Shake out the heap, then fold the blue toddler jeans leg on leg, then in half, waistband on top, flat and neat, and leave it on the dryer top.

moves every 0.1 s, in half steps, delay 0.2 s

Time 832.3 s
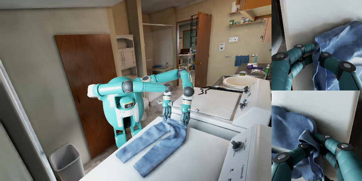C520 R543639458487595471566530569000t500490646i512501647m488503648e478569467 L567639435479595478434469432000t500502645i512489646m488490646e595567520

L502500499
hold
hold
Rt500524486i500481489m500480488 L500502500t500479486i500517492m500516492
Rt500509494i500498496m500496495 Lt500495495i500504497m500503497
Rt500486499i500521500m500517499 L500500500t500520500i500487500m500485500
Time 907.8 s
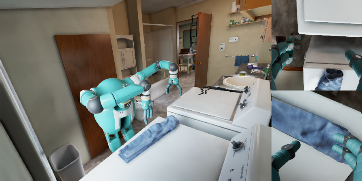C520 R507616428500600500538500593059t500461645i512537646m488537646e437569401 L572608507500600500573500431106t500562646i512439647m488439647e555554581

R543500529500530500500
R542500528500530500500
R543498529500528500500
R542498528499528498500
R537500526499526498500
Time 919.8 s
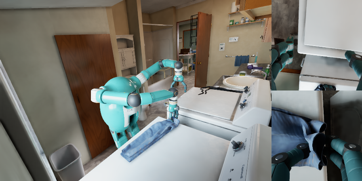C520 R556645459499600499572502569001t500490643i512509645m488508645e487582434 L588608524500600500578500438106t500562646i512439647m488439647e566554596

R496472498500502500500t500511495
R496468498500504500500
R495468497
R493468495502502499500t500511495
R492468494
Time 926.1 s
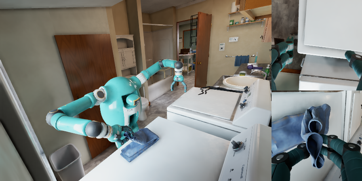C520 R476621395559564549550423540000t500491643i512508645m488508645e376583402 L588608524500600500578500438106t500562646i512439647m488439647e566554596

R486520486503498497500
R486524486503500497500
R487524487502500496500
R488524489502498496500
R491524489503498497500
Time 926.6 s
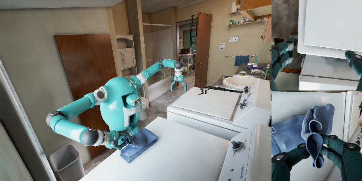C520 R472626392561561551547421539000t500491643i512508645m488508645e374585403 L588608524500600500578500438106t500562646i512439647m488439647e566554596

R491528489503500497500t500511495
R491528489503500497500
R494526492
R493522495502500499500
R495518497
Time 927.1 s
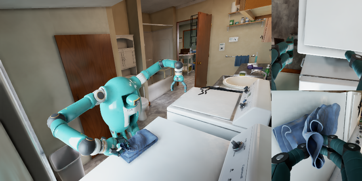C520 R469633389562557553544418537000t500491643i512508645m488508645e375590403 L588608524500600500578500438106t500562646i512439647m488439647e566554596

R497514497502500499500
hold
hold
hold
R497500497
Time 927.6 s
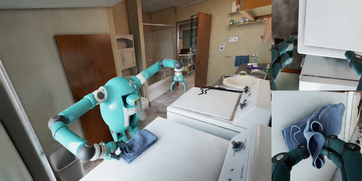C520 R468637388563556554543417536000t500491643i512508645m488508645e375592403 L588608524500600500578500438106t500562646i512439647m488439647e566554596

R496502495
R495504494502500499500
R492504494
R493502495500500497500
R495502494
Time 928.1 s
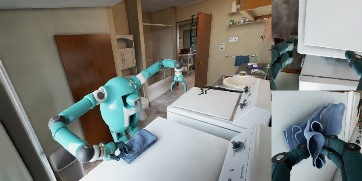C520 R467638387563555554542417535000t500491643i512508645m488508645e375593403 L588608524500600500578500438106t500562646i512439647m488439647e566554596

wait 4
Rt500508496i500492497m500493497
Rt500499499i500501499m500502499
R500498500t500488502i500512501m500512501
Rt500484502i500515501m500515501
Rt500484502i500515501m500515501
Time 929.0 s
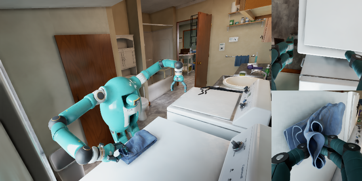C520 R467638386564555554541416536001t500491643i512509646m488509645e375593403 L588608524500600500578500438106t500562646i512439647m488439647e566554596

Rt500491501i500508501m500508501
Rt500497500i500503500
Rt500501500
hold
R499500498
R497498500
R497498500
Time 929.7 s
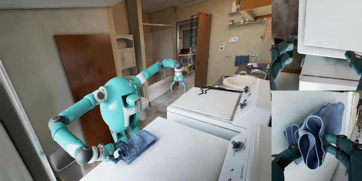C520 R467638386564555554541416536032t500475645i512524647m488524647e375593403 L588608524500600500578500438106t500562646i512439647m488439647e566554596

R497498497
R496496495498500504500
R495496494497500505500
R491496492495500504500
R489498491495500504500
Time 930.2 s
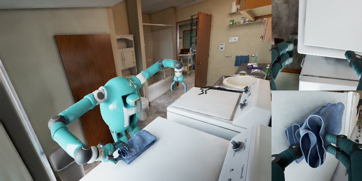C520 R466637385563556554542417536032t500475645i512524647m488524647e375592403 L588608524500600500578500438106t500562646i512439647m488439647e566554596

R487498487497500505500
R486498486497500505500
R483498486495500504500
R483496486495500504500
R483496486497500505500
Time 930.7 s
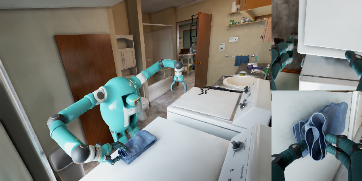C520 R463637382560560552546420539032t500475645i512524647m488524647e374590403 L588608524500600500578500438106t500562646i512439647m488439647e566554596

R483496486497500505500
R483498486497500505500
R486496486495500504500
R487494487495500504500
R488492489495500507500
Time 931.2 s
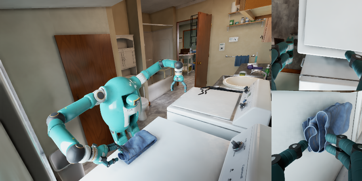C520 R458636378558565550549424542032t500475645i512524647m488524647e374588404 L588608524500600500578500438106t500562646i512439647m488439647e566554596

R489488491494500508500
R491482492492500509500
R489476493491500511500
R491472492491500511500
R491468492491500511500
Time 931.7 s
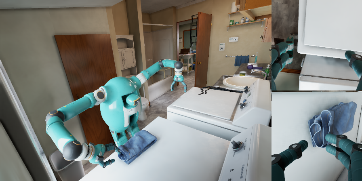C520 R454633375554571546554429546032t500475645i512524647m488524647e373584404 L588608524500600500578500438106t500562646i512439647m488439647e566554596

R492464494491500511500
R493462495491500511500
R493470495494500508500
R497486497
hold
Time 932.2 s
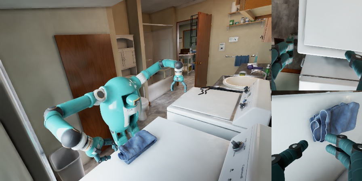C520 R452624373546580539561440552032t500475645i512524647m488524647e373578404 L588608524500600500578500438106t500562646i512439647m488439647e566554596

R500500500
hold
Rt500503501i500499501m500499501
Rt500519502i500500505m500500505
Rt500540498i500491507m500490507
Rt500556488i500488507m500487507
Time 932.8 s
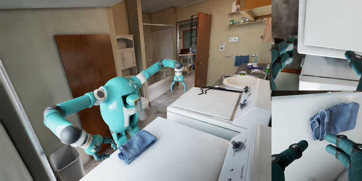C520 R451623373545581538562441552031t500476645i512524647m488524647e373577404 L588608524500600500578500438106t500562646i512439647m488439647e566554596

Rt500548483i500487504
Rt500531484
Ri500492500m500492500
Rt500518488i500492500m500492500
Rt500516489i500492499m500492499
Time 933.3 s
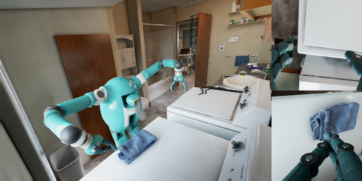C520 R451623373545581538562441552000t500520644i512522657m488522657e373577404 L588608524500600500578500438106t500562646i512439647m488439647e566554596

Rt500514489i500492500m500492500e500514497
Rt500513490i500493500e500524497
Rt500513489i500492500m500493500e502530496
Rt500515487i500494500m500495500e502532499
Rt500516486i500492499m500493499e506540495
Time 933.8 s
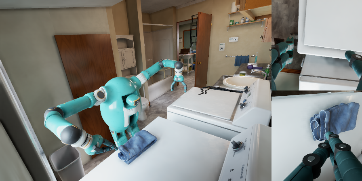C520 R451623373545581539562441552000t500522643i512526658m488525658e373580404 L588608524500600500578500438106t500562646i512439647m488439647e566554596

Ri500493499m500492499e505538496
Rt500517485i500492499m500493499e509544495
Rt500518484i500491499m500489499e510544497
Ri500492499m500489499e513540497
R501502502498498501500t500517485m500488499
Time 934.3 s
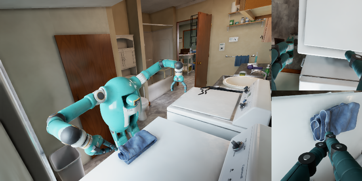C520 R451623373545581538562441552000t500521643i512524658m488524658e374590403 L588608524500600501578500438106t500562646i512439647m488439647e566554596

R503494500494494502500t500518483m500490499
R503492500491492505500t500518483i500494499m500489499
R504490502488490505500t500519482
R506488500484488506500
R506486500482484507500t500518482m500490499
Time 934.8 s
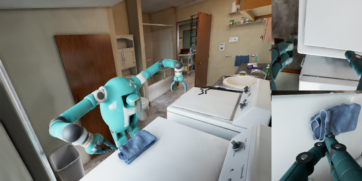C520 R452622373542583537561444557000t500519643i512523658m488523658e377594402 L588608524500600500578500438106t500562646i512439647m488439647e566554596

R507486502481482508500t500517483i500495500m500491499
R508486504478482508500t500518482
R510484502478480508500t500517483
R510484502478480508500t500517483m500492499
R508484504476480509500t500517483
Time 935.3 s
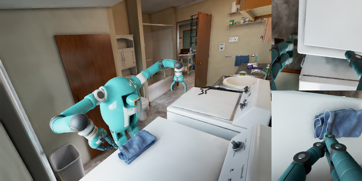C520 R453618373532591527554459574000t500518642i512522658m488522658e379590401 L588608524500600500578500438106t500562646i512439647m488439647e566554596

R508486504476480509500
R508486504478480508500t500517483m500493499
R508488504478480508500i500497500
R508488504478480508500t500518482
R509488505478480508500
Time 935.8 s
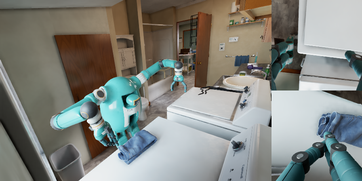C520 R455614374520597512541481589000t500518641i512522658m488521658e383587399 L588608524500600500578500438106t500562646i512439647m488439647e566554596

R509490505478480508500t500516484
R509492505478480508500
R509492505476480509500
R509492505476480509500
R508494506478480508500
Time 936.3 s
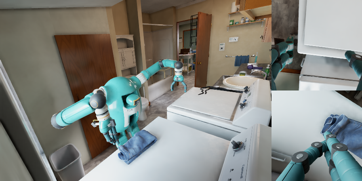C520 R458612374512599494523503597000t500517641i512522658m488520657e385584398 L588608524500600500578500438106t500562646i512439647m488439647e566554596

R508496506478480508500
R507496505478480508500t500518483
R508496506478480508500
R508498506476480509500t500517484
R508498506477480506500
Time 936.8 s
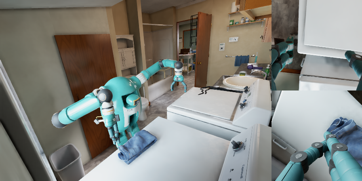C520 R460610375507596474503526597000t500517640i512522658m488520657e387583397 L588608524500600500578500438106t500562646i512439647m488439647e566554596

R508500506478480502500
R507500505479482497500
R505502506479482491500
R505502506478480487500i500497500
R505502506480480485500
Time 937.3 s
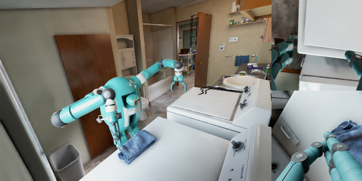C520 R462609376510589456485545588000t500517640i512522658m488520657e386582398 L588608524500600500578500438106t500562646i512439647m488439647e566554596

R505502506480480485500
R507502505480480485500t500514486
R508502506480482485500
R506502508480482485500t500515487
R505502506480480485500t500515487
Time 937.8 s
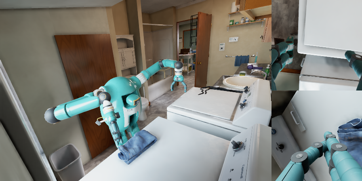C520 R464610378530576443477564573000t500517640i512522658m488520657e373578404 L588608524500600500578500438106t500562646i512439647m488439647e566554596

R507504505481482487500
R508506506483484489500i500498500
R509506508484482487500
R508506506481482487500
R504508502480482485500e466580515
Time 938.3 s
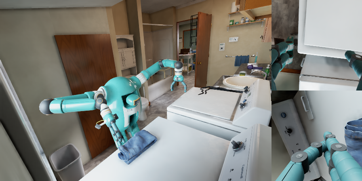C520 R466610379549560437475579556000t500517641i512522658m488519657e363568413 L588608524500600500578500438106t500562646i512439647m488439647e566554596

R505508503480482485500e471548522
R507508505480482485500t500517484e474518522
R508510506478480487500e477536522
R508506506478480487500t500517485e472578526
R507512505480482485500t500516487e479620531
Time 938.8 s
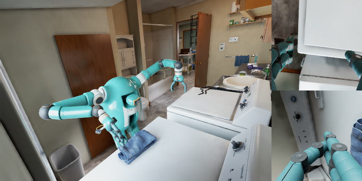C520 R469612381567542438478590537000t500518640i512522658m488519657e356580418 L588608524500600500578500438106t500562646i512439647m488439647e566554596

R508510504480482485500t500515487e484634540
R508510504481482487500e493614542
R507512505485484489500t500515486e498584538
R507508505488488492500t500516486e500558528
R505504503489490493500t500519483e504540520
